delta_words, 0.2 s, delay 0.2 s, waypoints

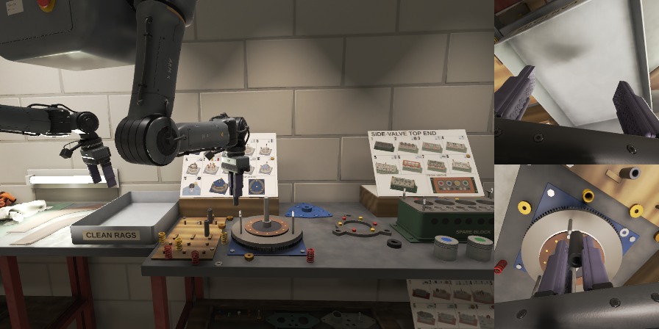R -42 244 854, -1 100 0, -60 -1 80, 17. L -505 212 915, 12 98 16, -80 0 60, 94. Base. Camera 419, 0 18 98, 100 2 0

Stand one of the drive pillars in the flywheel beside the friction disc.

R right 14 down 8 near 5 tipnear 1 close 17 L right 0 B500500500
